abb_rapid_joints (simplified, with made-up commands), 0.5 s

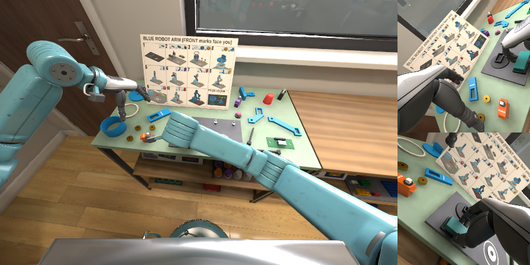R joints 55 -2 -65 105 4 -112 71, 466 49 843, 1 1 -100, 100 -10 1, 26, tips 15 24 125, 21 66 126, 4 66 125. L joints 60 49 -34 114 63 -84 15, 531 230 941, -1 0 -100, -86 50 1, 96, tips 15 12 123, 21 -106 124, 4 -106 125. Torso joints 229. Base. Camera 175 0 1273, 59 0 -80, 1 -100 0
T_ROB_R: MoveAbsJ [55.1,-1.8,-64.5,104.7,3.8,-111.6,70.5], v10, fine, tool0;
T_ROB_R: g_MoveTo 26.3;
T_ROB_R: Set_thumb [15.0,24.4,124.6];
T_ROB_R: Set_index [20.7,65.6,125.5];
T_ROB_R: Set_middle [3.7,65.9,125.3];
T_ROB_L: MoveAbsJ [60.0,49.4,-33.7,114.2,63.3,-84.1,15.1], v10, fine, tool0;
T_ROB_L: g_MoveTo 96.0;
T_ROB_L: Set_thumb [15.2,12.0,123.1];
T_ROB_L: Set_index [21.2,-105.7,124.2];
T_ROB_L: Set_middle [4.1,-106.2,125.3];
Set_torso [228.8];
Set_base [0.0,0.0,0.0];

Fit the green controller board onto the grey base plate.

T_ROB_R: MoveAbsJ [67.6,8.5,-69.1,114.0,21.4,-114.4,80.9], v150, fine, tool0;
T_ROB_R: g_MoveTo 57.1;
T_ROB_R: Set_thumb [14.9,8.5,124.5];
T_ROB_R: Set_index [20.7,83.6,125.6];
T_ROB_R: Set_middle [3.6,84.6,125.3];
T_ROB_L: MoveAbsJ [59.9,49.4,-33.8,114.3,63.2,-84.0,15.2], v10, fine, tool0;
